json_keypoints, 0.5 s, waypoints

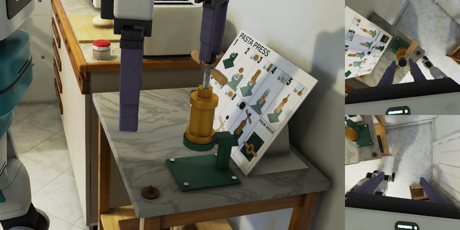R 394 -344 372, 0 0 -100, 0 -100 0, 128. L 553 17 331, 0 0 -100, -49 -87 0, 47. Base. Camera 416 -943 658, 6 89 -45, 100 -3 8
{"right": {"points": [393.6, -344.0, 492.1, 393.6, -270.0, 372.1, 393.5, -418.0, 372.1]}, "left": {"points": [552.3, 17.9, 450.9, 536.2, -11.9, 331.0, 569.1, 46.7, 330.9]}, "base": [0.0, 0.0, 0.000]}

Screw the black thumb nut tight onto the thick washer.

{"right": {"points": [393.1, -344.1, 491.6, 393.1, -270.0, 371.7, 393.1, -418.0, 371.6]}, "left": {"points": [512.9, 38.9, 500.9, 497.0, 9.0, 381.0, 529.4, 67.8, 380.9]}}
